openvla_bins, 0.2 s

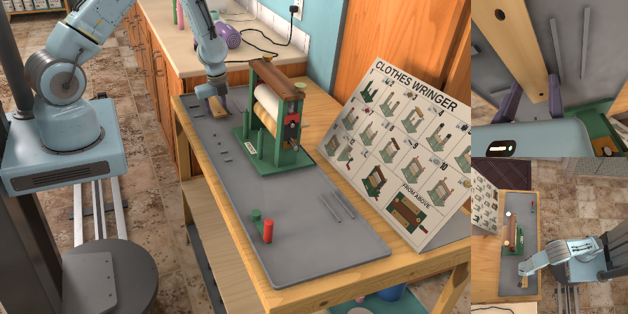R -44 -174 1293, 14 77 62, 94 -31 17, 43. Base. Camera 644, 1 -81 -58

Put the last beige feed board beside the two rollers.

130 121 112 129 129 127 125 128 128 128
